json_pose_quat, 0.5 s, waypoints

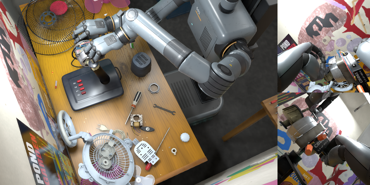R 678 -88 393, 84 -8 -54, 54 18 82, 0, tips 15 45 121, 24 50 124, 6 49 121, -14 43 56. L 640 41 447, 51 4 -86, -83 -23 -51, 0, tips 17 -39 107, 24 -51 108, 6 -44 65, -13 -41 58. Base. Camera 675 587 1384, -16 -35 -93, -94 33 4
{"right": {"position": [0.678, -0.088, 0.393], "rotation": [0.390, 0.575, 0.662, 0.282], "gripper": 0.000, "thumb": [0.015, 0.045, 0.121], "index": [0.024, 0.050, 0.124], "middle": [0.006, 0.049, 0.121], "ring": [-0.014, 0.043, 0.056]}, "left": {"position": [0.640, 0.041, 0.447], "rotation": [0.180, -0.760, 0.592, -0.198], "gripper": 0.000, "thumb": [0.017, -0.039, 0.107], "index": [0.024, -0.051, 0.108], "middle": [0.006, -0.044, 0.065], "ring": [-0.013, -0.041, 0.058]}, "base": [0.000, 0.000, 0.000]}

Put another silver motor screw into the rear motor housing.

{"right": {"position": [0.676, -0.087, 0.395], "rotation": [0.391, 0.574, 0.663, 0.281], "thumb": [0.022, 0.072, 0.106], "index": [0.023, 0.032, 0.115], "middle": [0.006, 0.041, 0.116], "ring": [-0.013, 0.043, 0.057]}, "left": {"position": [0.641, 0.036, 0.446], "rotation": [0.178, -0.753, 0.601, -0.200], "thumb": [0.018, -0.041, 0.106], "index": [0.024, -0.048, 0.107]}}
